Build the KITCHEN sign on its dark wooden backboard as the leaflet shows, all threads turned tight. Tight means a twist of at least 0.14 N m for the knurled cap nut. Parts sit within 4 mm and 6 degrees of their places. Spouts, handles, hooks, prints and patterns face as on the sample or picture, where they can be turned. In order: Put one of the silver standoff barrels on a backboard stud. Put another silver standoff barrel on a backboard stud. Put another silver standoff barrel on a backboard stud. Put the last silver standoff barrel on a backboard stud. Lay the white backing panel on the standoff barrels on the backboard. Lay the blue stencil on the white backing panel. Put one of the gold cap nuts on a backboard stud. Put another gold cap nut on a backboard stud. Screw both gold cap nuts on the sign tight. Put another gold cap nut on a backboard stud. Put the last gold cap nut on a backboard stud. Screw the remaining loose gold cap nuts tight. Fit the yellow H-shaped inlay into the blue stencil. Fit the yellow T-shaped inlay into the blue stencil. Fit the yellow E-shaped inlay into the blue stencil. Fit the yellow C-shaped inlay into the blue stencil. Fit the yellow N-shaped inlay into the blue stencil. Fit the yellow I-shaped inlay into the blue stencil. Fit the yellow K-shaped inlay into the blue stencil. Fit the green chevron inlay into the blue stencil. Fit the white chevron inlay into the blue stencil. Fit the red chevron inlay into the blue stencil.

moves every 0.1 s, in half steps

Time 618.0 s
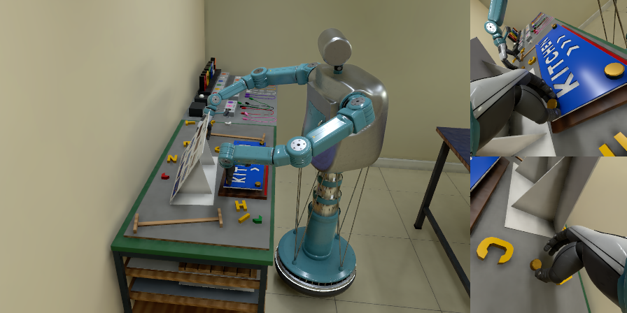C530 R466734693500600500439500421043t515518624i524576625m506575625e541660737 L499730592500600500504500400024t516475624i524437625m507436626e564670550

L500480500t500503500i500496500m500496500
L500468500t499509499i500489500m500490499e499480488
L500474498t499507500
Lt499503500
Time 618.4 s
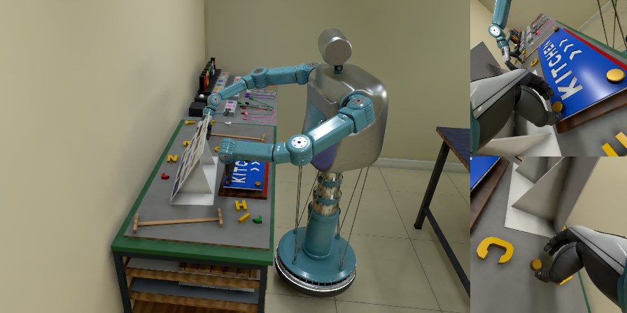C530 R466734693500600500439500421043t515518624i524576625m506575625e541660737 L499725592499600500504500400040t515482624i524427625m507427625e564667549

hold
hold
Lt500499500
R500510500t500504500i500496500m500496500
R498530500
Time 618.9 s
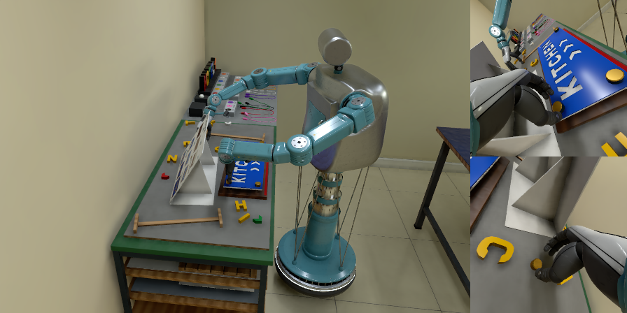C530 R466735693500600500439500421039t515520624i524574625m506574625e541661736 L499725592500600500504500400040t515481624i524426625m507425625e564667549

R498544500t500504500i500496500m500496500
R498542498t500504500i500496500m500496500
R500528500i500496500m500496500e497512484
R500512500t500503500i500496500m500496500e497500492
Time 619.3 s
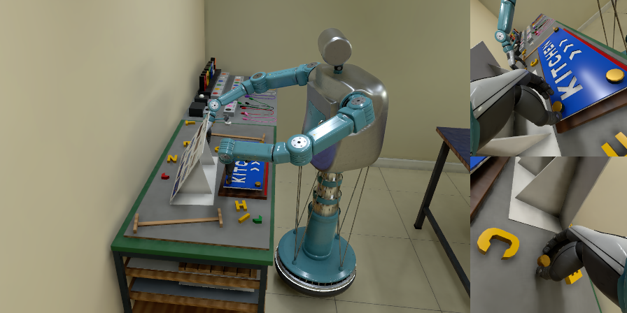C530 R466742693500600500439500421030t515524624i523569625m506569625e541666732 L499725592500600500504500400040t515481624i524426625m507425625e564667549

Rt500503500i500496500m500496500
Rt500503500i500496500m500496500
Rt500503500i500496500m500496500
Rt500503500i500496500m500496500
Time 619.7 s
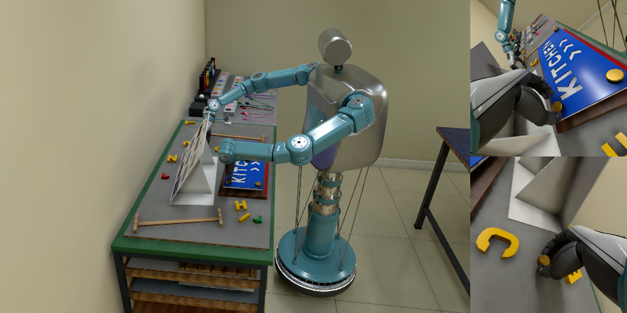C530 R465742693500600500439500421024t515526624i524565625m506565625e540665732 L499725592500600500504500400040t515481624i524426625m507425625e564667549

Rt500499500i500496500m500498500
Rt500501500i501500500
Rt500508498i500498499m500497499
Rt501515496i499496498m500495497
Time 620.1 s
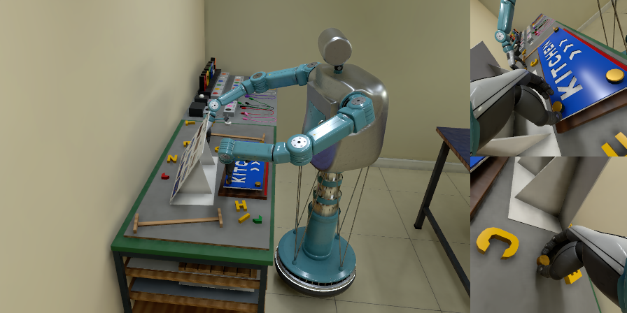C530 R466742693500600500439500421021t515527624i524564625m506563625e540665732 L499725592500600500504500400040t515481624i524426625m507425625e564667549

Rt501516496i499494498m500494497
R502498500i499493498m500493497 L500500500500498500500
R512478499500496500500 L500498498504494500500
R526456498500490500500 L500496496506490499500
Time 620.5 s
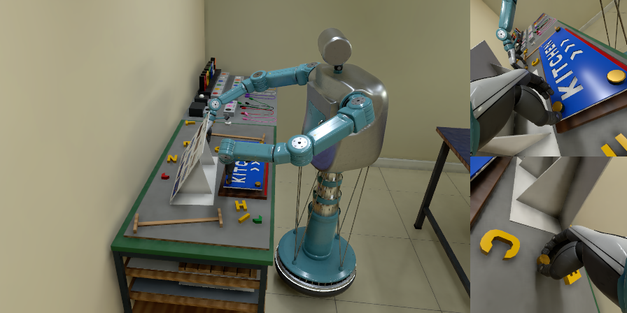C530 R467740693500600500440500420020t516529624i524563625m506563625e541664734 L499724591500600502506502400040t515481624i524426625m507425625e564667548

R552450495500482500500 L500498498506492499500
R575458491500474500500
R590466492500470500500 L500500500
R594470491500470498500e535472555
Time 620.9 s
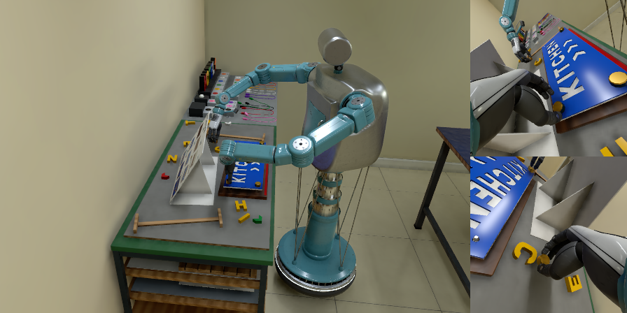C530 R483731692499600501456500410020t516529624i524563625m506563625e547657747 L499724591500600504509504400040t515481624i524426625m507425625e565668547

R593472489500470498500e537474549
R593474487500470498500e536478543
R591476489500472498500e534480537
R586482492500472498500
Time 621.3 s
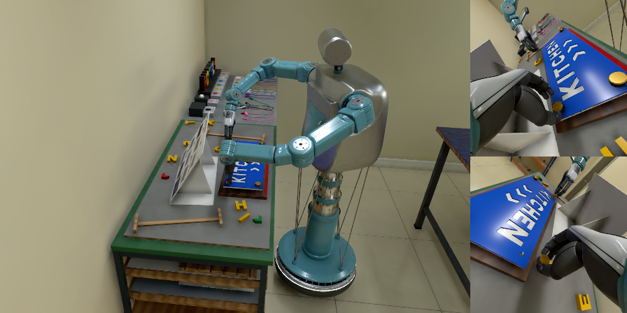C530 R502726689500600501475501403020t516529624i524563625m506563625e554652756 L499724591500600504509504400040t515481624i524426625m507425625e565668547

R570496493500476498500
R550510493498482500500
R528510495498490498500
R510504499500496498500
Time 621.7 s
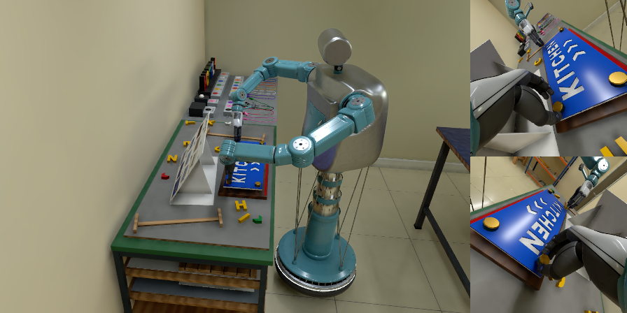C530 R511727688500600500486500401020t516529624i524563625m506563625e558652759 L499724591500600504509504400040t515481624i524426625m507425625e565668547

hold
hold
hold
R498504500
R498510500
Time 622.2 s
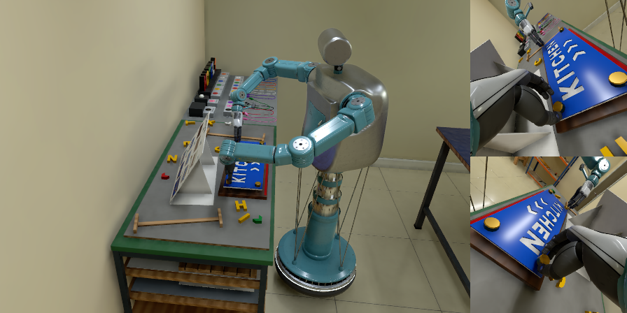C530 R511727688500600500486500401020t516529624i524563625m506563625e558652759 L499724591500600504509504400040t515481624i524426625m507425625e565668547

R500512500
R500510500
R500508500
hold
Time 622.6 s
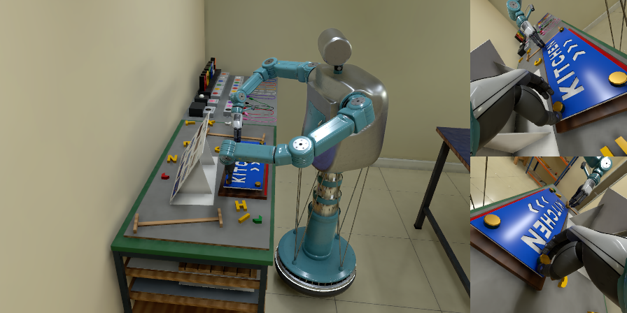C530 R511729688500600500486500401020t515529624i524563625m506563625e558653759 L499724591500600504509504400040t515481624i524426625m507425625e565668547

R500502502500504500500
R500502502500512500500
R500502502500528500500t502514496
R500504502500542500500
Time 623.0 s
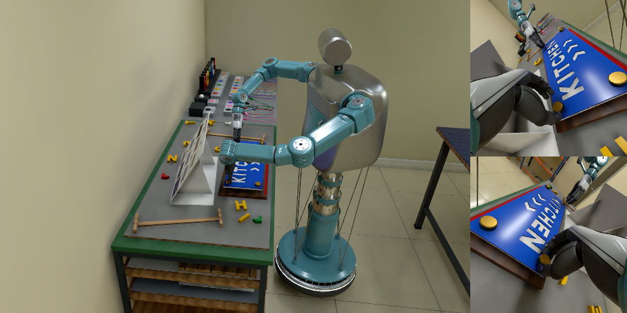C530 R511729688500600500476500403020t515529624i524563625m506563625e559653760 L499724591500600504509504400040t515481624i524426625m507425625e565668547

R500504502500554500500
R500504502500560500500
R502502500500562500500
R502504500500566500500
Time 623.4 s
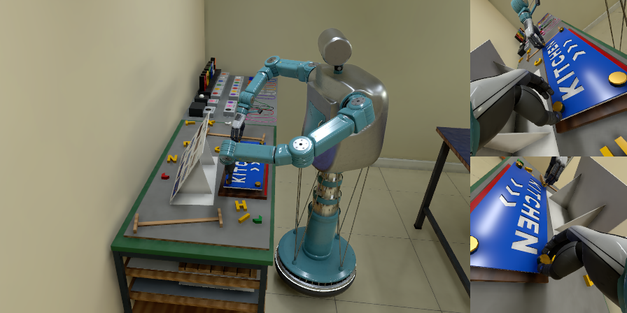C530 R511730688500600500440500420020t516529624i524564625m506563625e562652762 L499724591500600504509504400040t515481624i524426625m507425625e565668547

R502504500500570500500
R500504500500576500500
R500502500500584500500
R500502500500592500500
